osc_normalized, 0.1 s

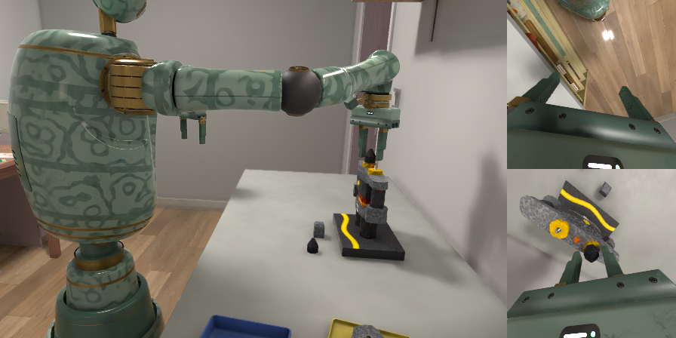R 606 -390 224, 0 0 -100, -14 99 0, 38. L 382 220 183, 0 0 -100, -15 99 0, 110. Base. Camera -141 -972 422, 53 80 -26, 84 -55 2

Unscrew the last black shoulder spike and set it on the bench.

[-0.002, -0.002, -0.004, 0.000, 0.001, -0.006, 0.63, 0.000, 0.000, 0.000, 0.000, 0.000, 0.000, -1.00, 0.000, 0.000, 0.000]
